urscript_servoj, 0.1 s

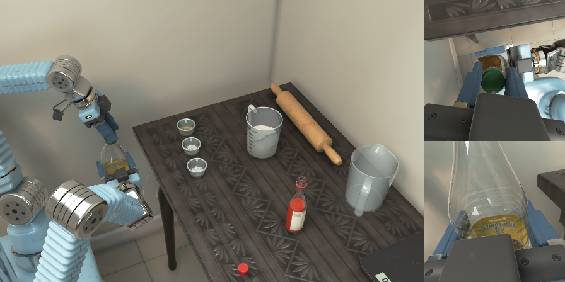R joints -48 26 -18 133 -66 -67 24, 343 178 748, 0 100 0, 100 0 0, 78. L joints -28 -16 7 106 -20 78 13, 351 156 883, 38 -14 -91, -34 -94 0, 36. Torso joints 239. Camera 177 -899 1792, 31 67 -67, 91 -42 0
servoj([-0.8301, 0.4607, -0.3186, 2.3255, -1.1597, -1.1673, 0.4253]) # right
rq_move(42) # right
servoj([-0.4893, -0.2842, 0.1194, 1.8425, -0.3525, 1.3649, 0.2221]) # left
rq_move(158) # left
set_torso([0.239])

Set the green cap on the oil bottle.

servoj([-0.8295, 0.4606, -0.3186, 2.3259, -1.1587, -1.1693, 0.4252]) # right
rq_move(56) # right
servoj([-0.4892, -0.2835, 0.1191, 1.8412, -0.3516, 1.3673, 0.2220]) # left
rq_move(172) # left
